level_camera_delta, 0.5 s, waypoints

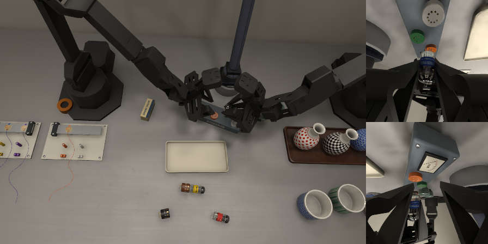R 127 673 386, 71 70 5, -7 0 100, 43. L 163 649 362, -63 71 30, -43 1 -91, 21. Camera 734, 5 90 44, 100 -5 0

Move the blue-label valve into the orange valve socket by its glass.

R471516506499501499500 L477513507500501500490
